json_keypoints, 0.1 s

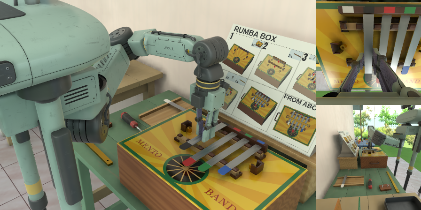R 528 -142 206, 0 -1 -100, 0 -100 1, 21. Base. Camera -74 -634 737, 57 66 -50, 76 -65 0
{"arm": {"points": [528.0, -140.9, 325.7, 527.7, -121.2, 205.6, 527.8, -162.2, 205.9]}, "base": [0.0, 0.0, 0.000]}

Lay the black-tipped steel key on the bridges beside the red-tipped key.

{"arm": {"points": [528.0, -141.3, 313.9, 527.7, -132.0, 193.8, 527.8, -152.2, 194.0]}, "base": [-0.1, 0.0, 0.000]}
